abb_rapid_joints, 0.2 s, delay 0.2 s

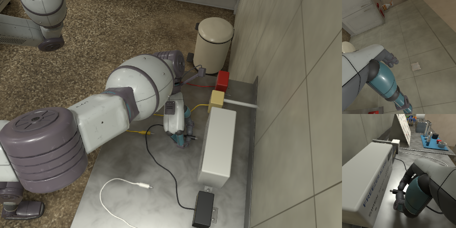R joints 141 14 -123 79 -96 102 5, 867 -134 34, 41 -20 -89, -43 -90 1, 0, tips 24 43 133, 27 69 135, 9 56 79. L joints 66 32 1 144 6 -83 132, 687 302 388, 89 -43 17, -46 -87 19, 119, tips 21 13 152, 30 -130 154, 6 -130 154. Torso joints 286. Camera 729 -507 823, 10 51 -85, 99 -12 4
T_ROB_R: MoveAbsJ [140.6,13.9,-122.6,79.5,-95.6,102.1,4.8], vmax, fine, tool0;
T_ROB_R: g_MoveTo 0.0;
T_ROB_R: Set_thumb [24.4,42.9,133.1];
T_ROB_R: Set_index [27.2,69.5,135.3];
T_ROB_R: Set_middle [8.8,56.2,79.0];
T_ROB_L: MoveAbsJ [65.6,32.4,0.6,143.8,6.3,-83.3,131.8], vmax, fine, tool0;
T_ROB_L: g_MoveTo 119.0;
T_ROB_L: Set_thumb [21.3,13.5,151.9];
T_ROB_L: Set_index [29.9,-129.6,153.6];
T_ROB_L: Set_middle [5.8,-130.1,154.5];
Set_torso [285.9];

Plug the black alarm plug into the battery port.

T_ROB_R: MoveAbsJ [140.3,13.7,-122.8,78.2,-95.9,101.7,3.8], vmax, fine, tool0;
T_ROB_R: Set_thumb [24.6,46.0,132.0];
T_ROB_R: Set_index [27.5,66.4,134.1];
T_ROB_R: Set_middle [8.8,55.2,81.0];
